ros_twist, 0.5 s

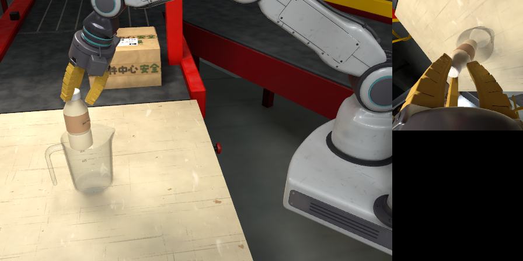R 624 309 254, 36 20 -91, -80 -43 -41, 37. Camera -72 828 695, 48 -69 -54, -81 -58 1

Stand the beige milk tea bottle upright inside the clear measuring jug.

twist: {linear: {x: -0.001, y: 0.000, z: -0.167}, angular: {x: -0.01, y: 0.01, z: 0.00}}
gripper: {position: 0.028}
